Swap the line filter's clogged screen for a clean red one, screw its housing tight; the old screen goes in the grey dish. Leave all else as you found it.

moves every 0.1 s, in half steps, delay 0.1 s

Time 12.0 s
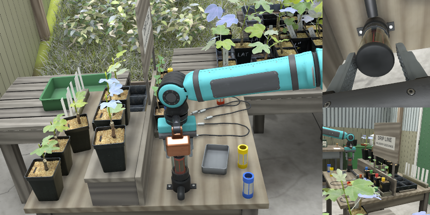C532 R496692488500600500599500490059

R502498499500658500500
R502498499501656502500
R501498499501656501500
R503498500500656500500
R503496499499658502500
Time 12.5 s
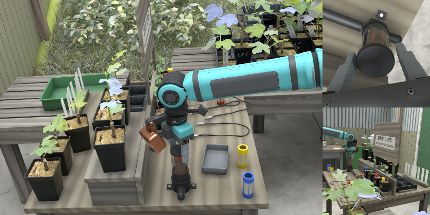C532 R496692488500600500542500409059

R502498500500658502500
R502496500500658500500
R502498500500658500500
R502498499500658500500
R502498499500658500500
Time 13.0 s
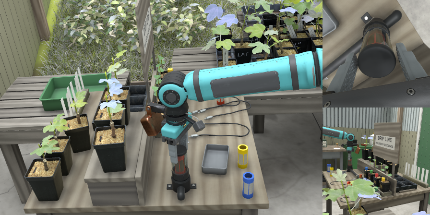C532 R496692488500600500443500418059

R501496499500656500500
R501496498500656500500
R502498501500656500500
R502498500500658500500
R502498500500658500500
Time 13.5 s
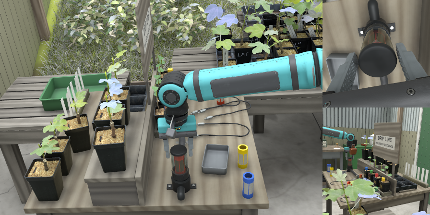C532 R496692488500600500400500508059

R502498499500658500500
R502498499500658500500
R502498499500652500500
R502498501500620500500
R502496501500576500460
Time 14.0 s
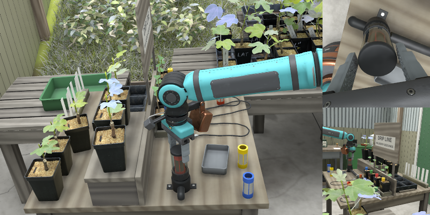C532 R496692488500600500456500590059

R502496501500518500460
R502496500500468500460
R502496498500418500490
R502496498500382500490
R503496497500360500490
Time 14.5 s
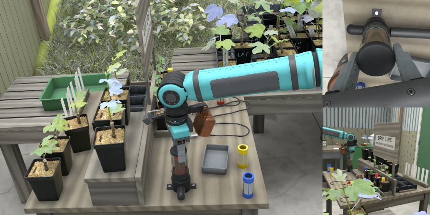C532 R496692488500600501465499594051

R502496496500350500500
R502496497500346500500
R503496497500344500500
R502496496500344500500
R503496497500344500500
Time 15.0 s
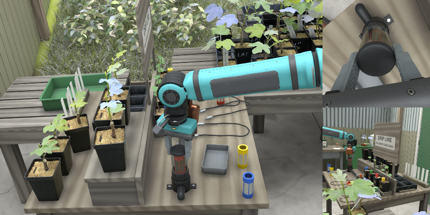C532 R496692488500600500403500524051

R503496495500344500500
R504496496502344500500
R505496495502344499500
R506496496503344499500
R505496497503344500500
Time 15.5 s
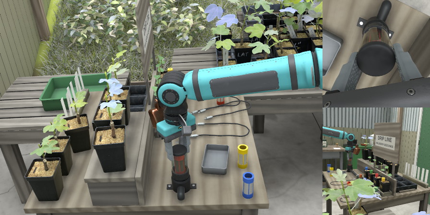C532 R496692488500600500422500438051

R507496496503344500500
R507496496503344501500
R508496498502344499500
R508496497502344500500
R506496499502344500500
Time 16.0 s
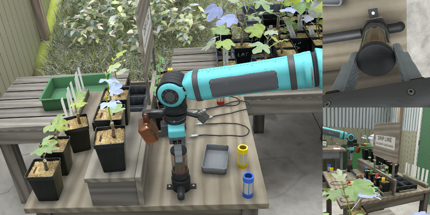C532 R495692488500600499512499401051

R507496498502344501500
R507496500502344501500
R506496500501346501500
R506496501501346502500
R504496500501344502500
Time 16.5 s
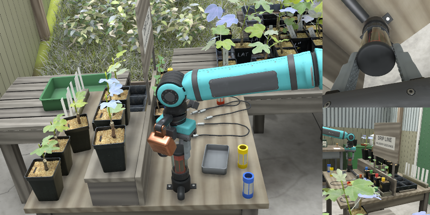C532 R496692488501600500591499458051

R504496501500344502500
R504496500500344502500
R504496501500348502500
R504496500499366502500
R503496499499392502500
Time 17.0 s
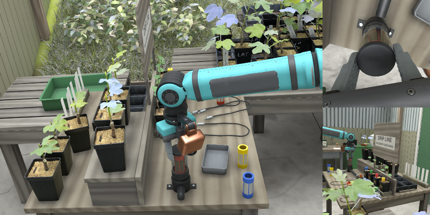C532 R496692488501600500584499554051

R503496500499428501500
hold
hold
hold
hold
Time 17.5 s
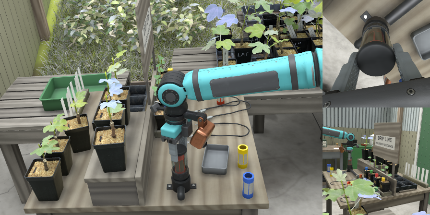C532 R496692488501600500549499587051

hold
R502496499499522503510
R502496499499550503508
R502496499498590501500
R502498499498622501500
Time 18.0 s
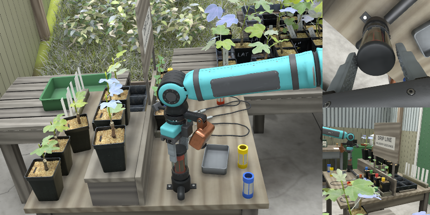C532 R496691488500600500559500581059

R502498499500642500500
R503498500500652500500
R503498499500656500500
R502498501499658502500
R502498500500658502500
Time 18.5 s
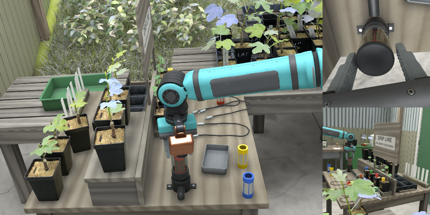C532 R496691488500600500600500500059

R502498500500658502500
R502498499498656501500
R502498499498656501500
R501498499499656501500
R503496500500658500500
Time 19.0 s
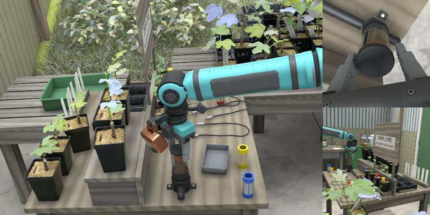C532 R496692488500600500551500414059

R503496499500658500500
R502496500500658500500
R502498500500658500500
R502498500500658500500
R502498499500658500500
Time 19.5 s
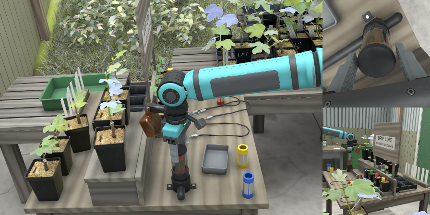C532 R496691488500600500442500418059

R502498499500658500500
R501498499500656500500
R502498501500656500500
R502498501500656500500
R502496500500658500500
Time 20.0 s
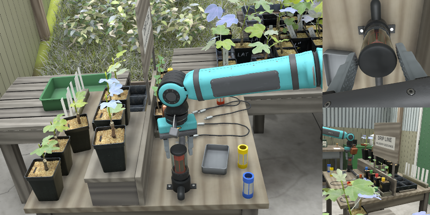C532 R496692488500600500400500498059

R502496500500658500500
R502496499500658500500
R502498499500658500500
R502498499500650500500
R501498498500618500500
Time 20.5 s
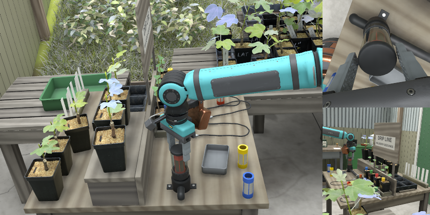C532 R496691488500600500448499585059

R502498501498576499460
R502498501498518499460
R502498498498468500460
R502496498500420500490
R502496498500384500490
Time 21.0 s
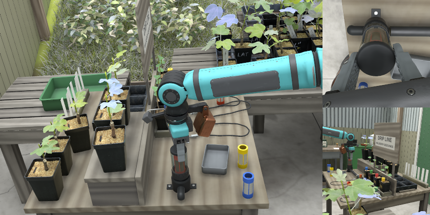C532 R496691488500600501477499597051

R503496497500360500490
R503496497500348500500
R502496497500344500500
R503496497501344499500
R502496496502344499500
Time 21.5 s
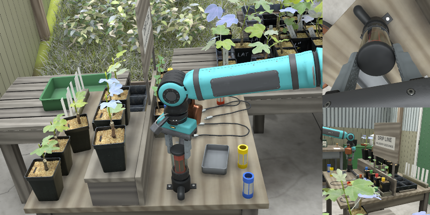C532 R496691488499600500410499543051

R503496497502344499500
R503494495502344500500
R504494496502344500500
R505494495502344501500
R506494496503344499500
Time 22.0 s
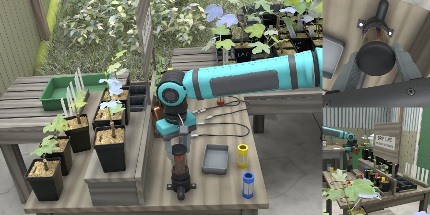C532 R496691488500600500416500446051

R505494497503344500500
R507494496503344500500
R507494496503344501500
R508494498502344501500
R506494497502344502500
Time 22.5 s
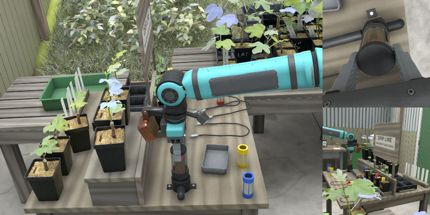C532 R495691488500600499501499400051

R506492499502344500500
R507492498502344501500
R505492498502344501500
R506492500502344501500
R506492501501344502500
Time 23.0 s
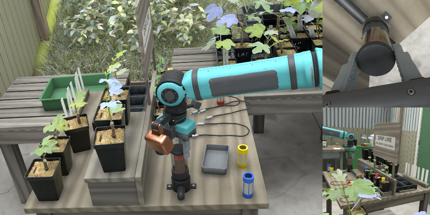C532 R496691488501600500586499448051

R506492499501344502500
R504492501500344502500
R504492500500344502500
R504492501500348502500
R504492500499366502500
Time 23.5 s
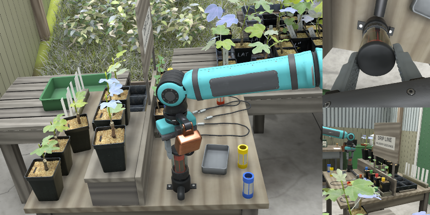C532 R496691488501600500589499545051

R503492499499390502500
R503492500499428501500
hold
hold
hold
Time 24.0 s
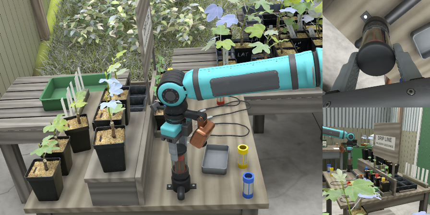C532 R496691488501600501550499587051

hold
hold
R502492499498522501510
R502492499498550501508
R502494499498590501500
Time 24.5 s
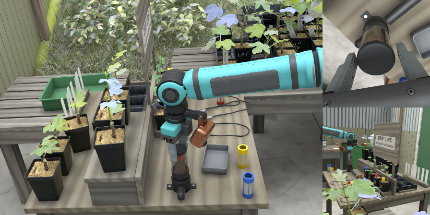C532 R496690488500600500552500585061

R502500499500620500500
R502500499500642500500
R503500500500652500500
R503498499499656502500
R502498501499656502500
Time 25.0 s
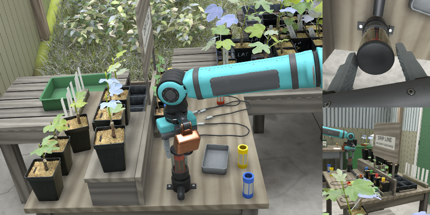C532 R496690488500600500598500521059

R502498500500658502500
R502498500500658500500
R502498499500658500500
R502498499500658500500
R501498499500656500500
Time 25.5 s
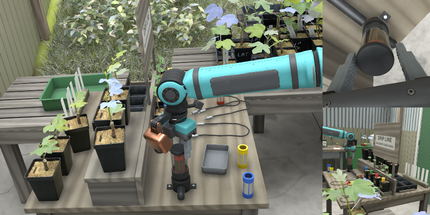C532 R496690488500600500567500426059

R503498500499658502500
R503498499499656502500
R502498500500658502500
R502498500500658500500
R502498500500658500500
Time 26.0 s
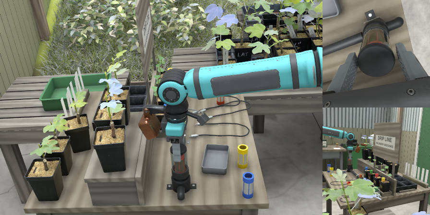C532 R496690488500600500460500408059

R502498499500658500500
R502498499500656500500
R501498499500656500500
R500500500500656500500
R502498501500658500500
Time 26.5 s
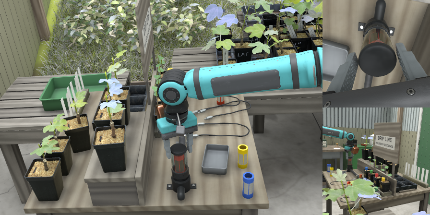C532 R496690488500600500403500477059

R502498500500658500500
R502498500500658500500
R502498499500658500500
R502498499500658500500
R502498499500652500500
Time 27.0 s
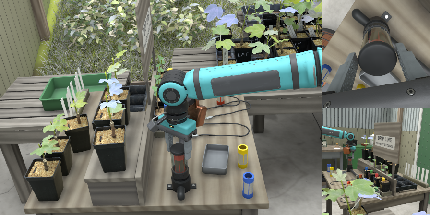C532 R496691488500600501439499579059

R503498500498618499500
R502498501498576499460
R502498501498518499460
R502498500500468500460
R502498498500418500490
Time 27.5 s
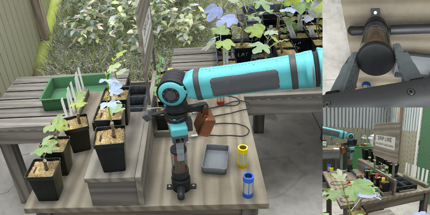C532 R496691488500600500485500599051

R502496498500382500490
R503496497500360500490
R502496496500350500500
R502496497500346500500
R503496497499346499500
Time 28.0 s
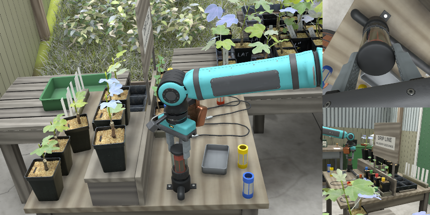C532 R496691488500600501420499560050

R503496498499344498500
R503496497497346499500
R504494497498344498500
R504494498498346498500
R505494497499344498500
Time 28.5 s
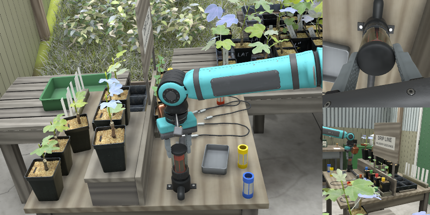C532 R496690488499600501411500454050

R504494497499346497500
R504496498500346497500
R504496499500346497500
R504496498499344498500
R502496499499346498500
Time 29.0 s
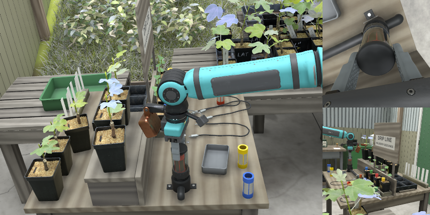C532 R496690488499600501492501400051

R502496500500346498500
R502496500500346498500
R503496499500346500500
R503496499500346500500
R503496500500348500500
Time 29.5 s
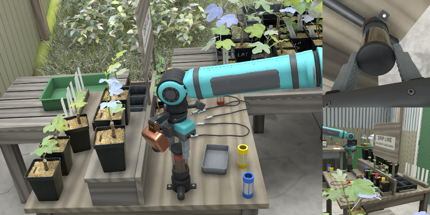C532 R496690488500600500574500433050

R503496500500348500500
R502496499500348500500
R502496500500346500500
R502496500502346500500
R502496500502350500500
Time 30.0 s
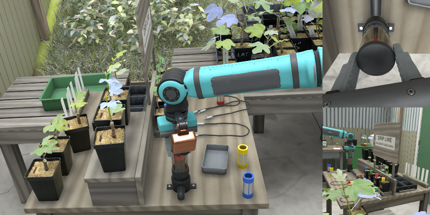C532 R496690488500600500596500528050

R502496501503368499500
R501496498501394498500
R501496499501432499500
R502496499500464500500
hold
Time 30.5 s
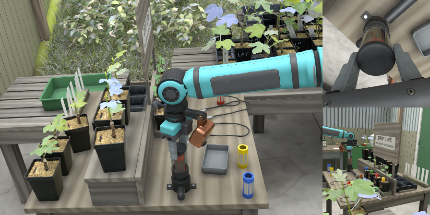C532 R496689488500600500550500587050

hold
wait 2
R502488499
R502476499
R502452499
R503430501
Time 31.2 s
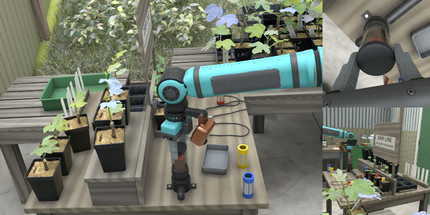C532 R496688488500600500548500588050

R503404501
R503392501
R506392499
R514406497
R535432489
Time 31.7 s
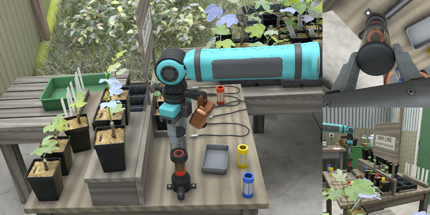C532 R496670488500600500548500587050

R561460482
R580504476
R591546474
R583586476
R572612481
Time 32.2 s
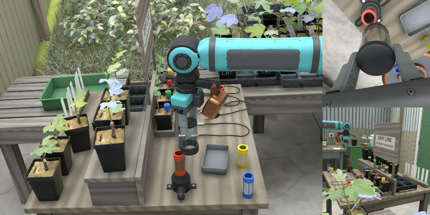C532 R507666485499600500548500587050

R556624485
R543628487
R532618491
R519606494
R512586498
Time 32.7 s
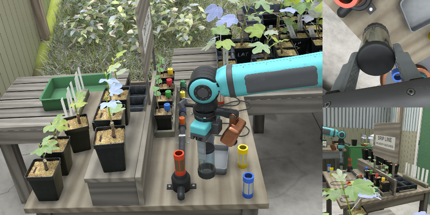C532 R517689482500600500548500587050

R506566499
R504546500
R502530499
R502518499
R502510499500500500512
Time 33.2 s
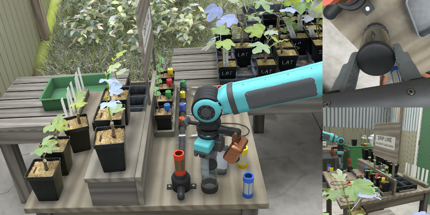C532 R519703481500600500548500587050

hold
hold
hold
hold
hold
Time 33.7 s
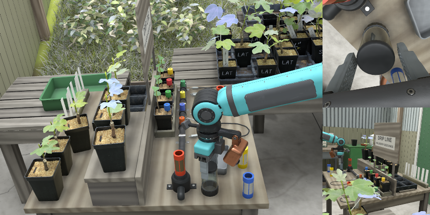C532 R519704481500600500548500587062

R502486499
R502470499
R500444500
R495420503
R473404508
R447398516500500500487
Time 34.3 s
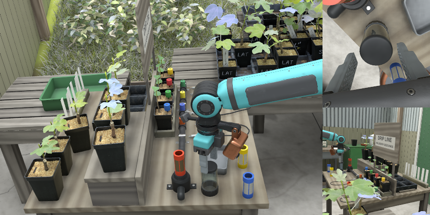C532 R518696481500600500548500587062

R419414523
R401440528
R401476528
R413508525
R441540517
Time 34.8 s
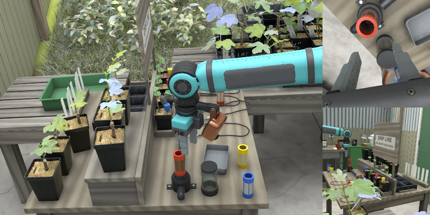C532 R502684486500600500548500588049

R467558511
R487562505
R497556502
R500542500
R502530499500500500460
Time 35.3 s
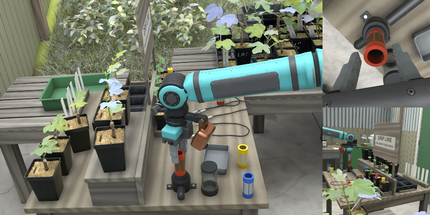C532 R496694488500600500548500587049

R502520499500500500460
R502510499500500500460
R502506499500500500490
R502506499500500500490
R502506499500500500490
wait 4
R502496499
R502488499
R502476499
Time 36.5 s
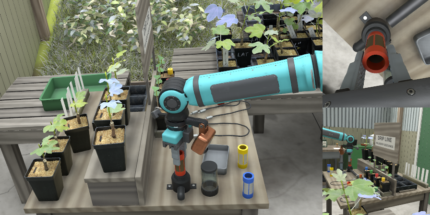C532 R496697488500600500548500587033

R502466499
R503454501
R505446502
R511438508500502500500
R524424519500506500500
